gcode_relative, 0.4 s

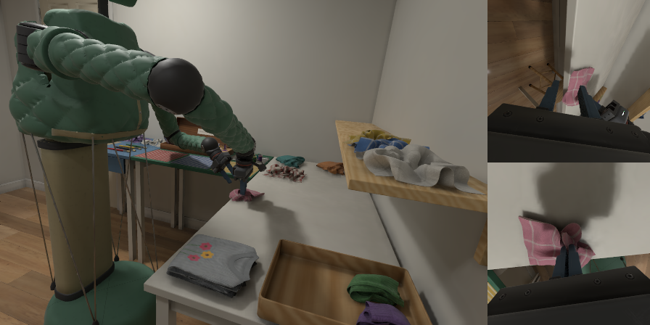R 626 147 814, 0 14 -99, 0 -99 -14, 3. L 527 267 822, 74 -28 -62, 60 -14 78, 37. Base. Camera 931 -850 1213, -29 92 -25, 94 32 8

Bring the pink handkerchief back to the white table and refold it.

T1 G91 G1 X-5.8 Y0.7 Z0.5 A-0.4 B-0.3 C3.6 S0.0
T2 G91 G1 X-0.3 Y9.3 Z-5.7 A0.4 B-1.8 C-7.6 S36.9
